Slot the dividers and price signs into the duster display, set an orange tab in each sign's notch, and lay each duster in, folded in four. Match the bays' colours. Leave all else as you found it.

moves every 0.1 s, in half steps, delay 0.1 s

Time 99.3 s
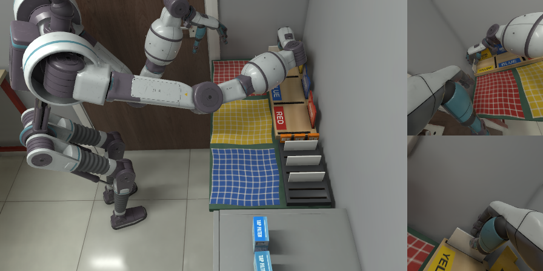C551 R573756592502583556503444583009t521543653i530573655m506573654e483723477 L490729563499600500408499460119t521514652i530370654m506370654e405766537

R500480500500502500500
R500478500
R498482499
hold
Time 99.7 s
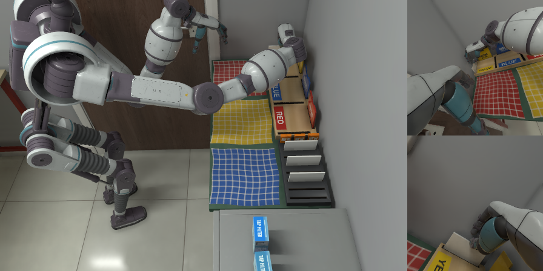C551 R573752592503583556503444583009t521543653i530573655m506573654e484723475 L490729563499600500408499460119t521514652i530370654m506370654e405766537

hold
hold
hold
R498492489497500500500t500496500i500504500m500503500
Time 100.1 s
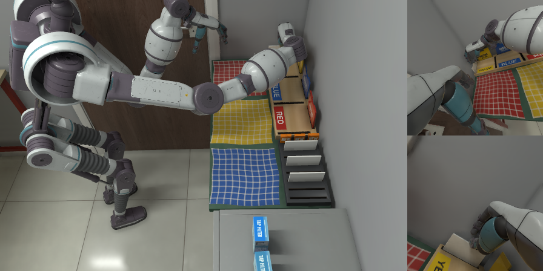C551 R573752591502583556503444583009t521543653i530573655m506573654e484722475 L490729563499600500408499460119t521514652i530370654m506370654e405766537

R496484475494500501500t500493500i500507500m500506500
R495476455490498500500i500506500
R492470443487498501500
R492468428487500501500e512480425
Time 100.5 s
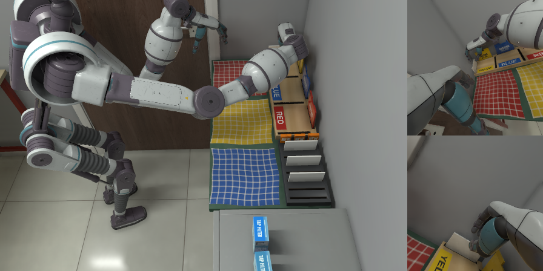C551 R572748585502586551503449586021t521537653i530579655m506579654e485722469 L490729563499600500408499460119t521514652i530370654m506370654e405766537

R493476417489500502500
R494484408489498502500
R496494406490498503500
R498496406492500501500
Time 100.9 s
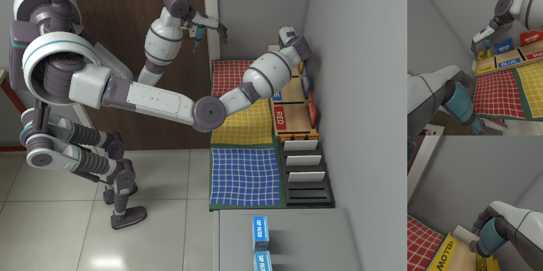C551 R571743566502590543503456590022t521537653i530579655m506579654e486719452 L490729563500600500408499460119t521514652i530370654m506370654e405766537

R498498406492500501500e493488427
R496496406492498501500
R496496406490498503500
R498496406490500503500
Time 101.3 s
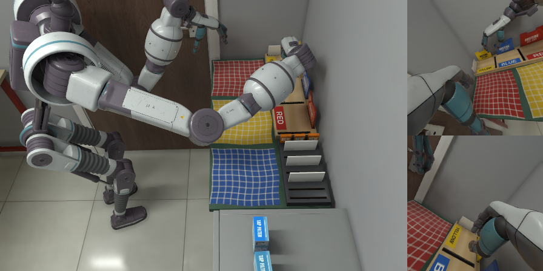C551 R570743546502593538503462592022t521537653i530579655m506579654e484717436 L490729563499600500408499460119t521514652i530370654m506370654e405766537

R498496406492500501500
R497498407492498501500e487482442
R497498407490498500500
R496496406490500500500
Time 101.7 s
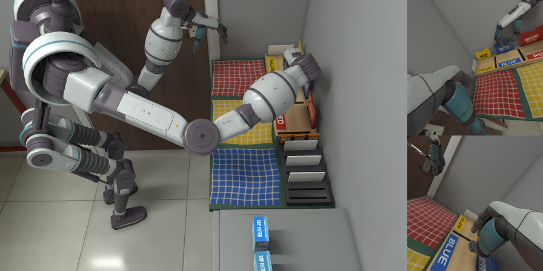C551 R570742525501595532503468595022t521537653i530579655m506579654e481715423 L490728563500600500408499460119t521514652i530370654m506370654e405766537

R496496406490500503500
R498496406490500503500
R500496407492500501500e483478451
R497498407492500501500e481476450
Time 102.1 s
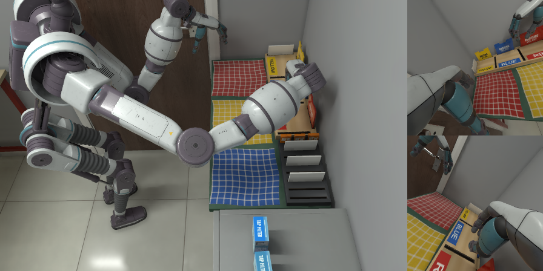C551 R569741504501597525503475597022t521537653i530579655m506579654e477711411 L490729563499600500408499460119t521514652i530370654m506370654e405766537

R496496406490500500500
R496496406490500500500
R497496407492500501500
R497498407490498503500
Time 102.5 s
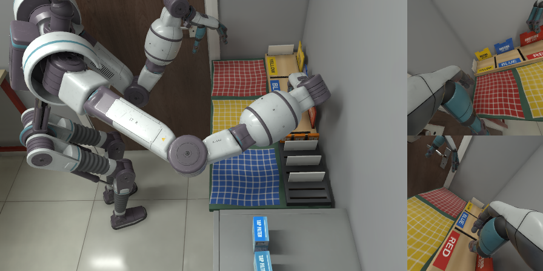C551 R568741484501598519504481598022t521537653i530579655m506579654e472707400 L490729563500600500408499460119t521514652i530370654m506370654e405766537

R498498406489498502500
R497496407490500500500e484474464
R498496406492500501500e483474466
R501498405492500501500
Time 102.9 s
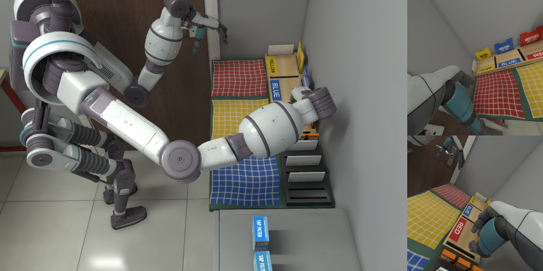C551 R568740463501599513503487599022t521537653i530579655m506579654e468703393 L490729563499600500408499460119t521514652i530370654m506370654e405766537

R504504407492500501500
R507506407492500501500
R507506407492500501500
R507506407492500501500
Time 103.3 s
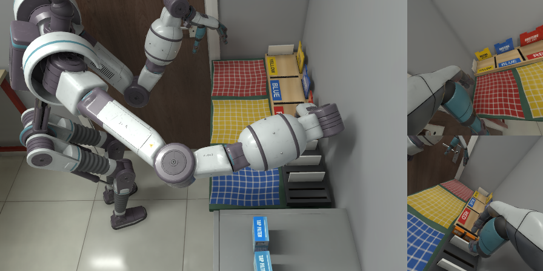C551 R569741443500600507503493600022t521537653i530579655m506579654e465700388 L490729563499600500408499460119t521514652i530370654m506370654e405766537

R507506407493500500500e495482489
R509506408493500500500e499480492
R508506413493500500500
R504520432493500500500
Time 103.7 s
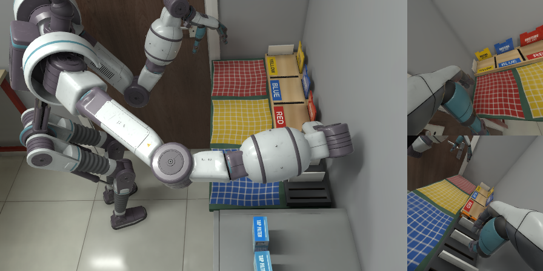C551 R570742422500600503503497600022t521537653i530579655m506579654e465696385 L490729563499600500408499460119t521514652i530370654m506370654e405766537

R505530455
R503534478
R502532494497500500500
R499520502
